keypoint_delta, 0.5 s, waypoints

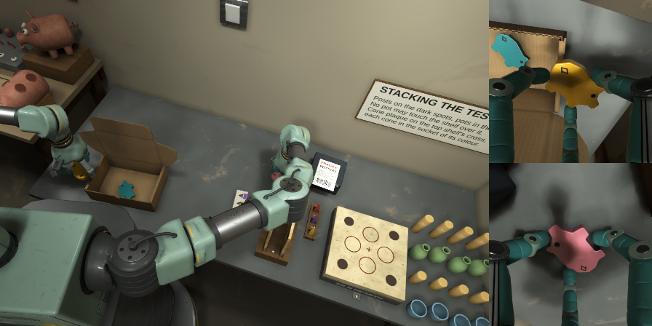R 201 1019 608, 0 100 0, -99 0 -16, 56, tips 0 -37 146, 33 18 146, -30 16 146. L -477 909 551, 0 100 0, -90 0 -44, 57, tips 0 37 146, 31 -18 146, -32 -18 146. Base. Camera 1034, 5 84 55, 100 -6 0

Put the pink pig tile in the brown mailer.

R500500500485500497515500503t500509498i487493496m512495497 L619530480512500514492500486t500488496i487508495m513509496 B500500500
